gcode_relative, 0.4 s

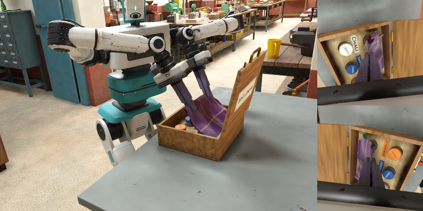R 490 -53 149, 38 29 -88, -83 -30 -46, 3. L 438 87 149, 48 1 -88, 83 30 46, 3. Base. Camera 1154 -669 538, -75 53 -38, 60 80 -6

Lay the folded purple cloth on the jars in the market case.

T1 G91 G1 X-42.3 Y-15.1 Z-41.8 A0.9 B-3.0 C0.5 S0.0
T2 G91 G1 X-41.3 Y-15.0 Z-41.9 A0.8 B-2.9 C-0.4 S0.2
